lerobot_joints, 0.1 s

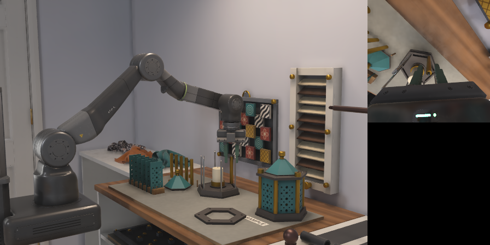R joints 2 60 46 0 74 -50, 739 -85 953, 0 0 -100, 75 -66 0, 30. Torso joints 484. Base. Camera -365 -1486 1325, 53 84 -12, 85 -53 -1
{"j1.pos": 1.7, "j2.pos": 59.7, "j3.pos": 46.1, "j4.pos": -0.1, "j5.pos": 74.1, "j6.pos": -50.4, "grip.pos": 27, "t1.pos": 484.0, "forward.pos": 0.0, "left.pos": 0.0, "turn_left.pos": 0.0}

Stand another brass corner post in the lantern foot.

{"j1.pos": 1.7, "j2.pos": 59.5, "j3.pos": 46.0, "j4.pos": -0.1, "j5.pos": 74.4, "j6.pos": -50.5, "grip.pos": 27, "t1.pos": 484.0, "forward.pos": -0.1, "left.pos": 0.0, "turn_left.pos": 0.0}
